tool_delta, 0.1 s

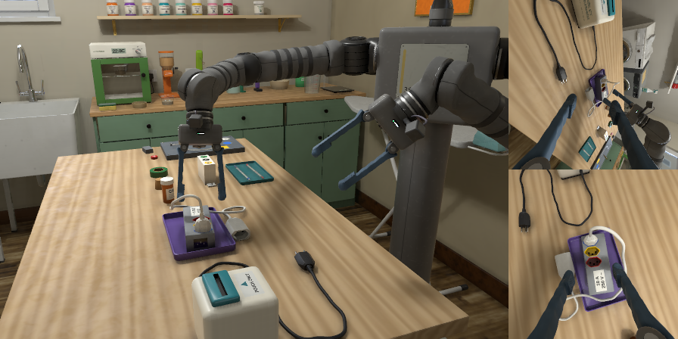R -127 371 885, 2 92 -39, -98 -6 -20, 78. L 150 262 760, -76 65 9, -63 -76 17, 68. Camera 465, 0 33 94, 100 1 0

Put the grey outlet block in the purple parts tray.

R481487458501500500500 L500500500500500500500
